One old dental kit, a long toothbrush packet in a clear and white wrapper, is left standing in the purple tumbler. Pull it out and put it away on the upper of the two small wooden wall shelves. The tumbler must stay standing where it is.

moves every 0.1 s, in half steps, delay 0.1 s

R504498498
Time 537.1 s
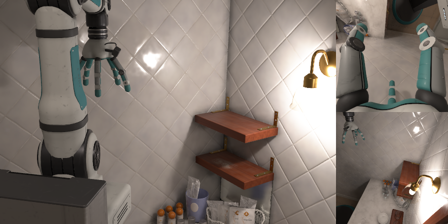C516 R446563542500600500402500522158t500410647i585472647m553573647r447573647l415472647e444494440

R506504501t500504500i496501500m498497500r502497500l504501500
R512512507502502501500t500507500i493502500m496494500r504494500l507502500
R524526514503506499500t500510500i491503500m494492500r506492500l509503500
R535538523505508499500t500510500i491503500m494492500r506492500l509503500
R544552531505512499500t500509500i490503500m494492500r506492500l510503500
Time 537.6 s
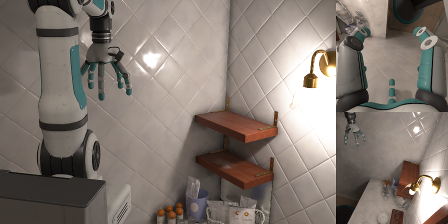C516 R449567545501600502403500525146t500419647i577475647m547565647r453565647l423475647e444494442

R554564538508514498500t500506500i490504500m494491500r506491500l510504500
R561572542511514497500t500505500i490504500m494491500r506491500l510504500
R563574543511514497500t500505500i490503500m494491500r506491500l510503500
R565576544511516497500t500506500i490503500m493491500r507491500l510503500
R566578542511516497500t500507500i489503500m493491500r507491500l511503500
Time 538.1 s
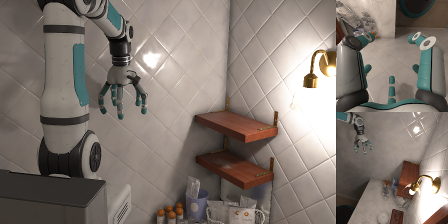C516 R464586557503600509407499537117t500430647i562480647m538552647r462552647l438480647e445494453

R564578541511516497500t500508500i489503500m493491500r507491500l511503500
R564576541511516497500t500509500i489504500m493491500r507491500l511504500
R564576541511514497500t500509500i495502500m497496500r503496500l505502500
R562578540514514497500t500509500i495502500m497496500r503496500l505502500
R562578540514516497500t500509500i496501500m498497500r502497500l504501500
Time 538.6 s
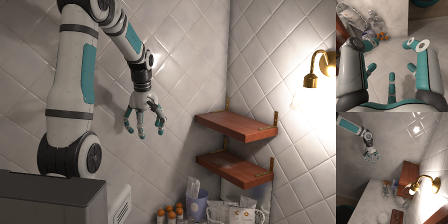C516 R483611571507598519414496551089t500444647i548484647m530541647r470541647l452484647e453499474

R562578540514516497500t500505500
R562578540514514497500t500505500
R562578540514514497500t500503499i496502499m497496499r503496499l504502499
R561578539514516497500t500507499i490503498m494491498r506491498l510503498
R561580539514516497500t500501500i499500500m499499500r501499500l501500500
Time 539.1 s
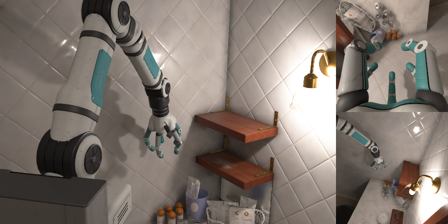C516 R499631582511595528421492561077t500452647i544486647m527537647r473537647l456486647e461506488

R560580541515516498500t500501500i503499500m502503500r498503500l497499500
R557580541515514498500
R555578540516514496500
R554576542516514496500m501501500
R547568538514512497500t500499500
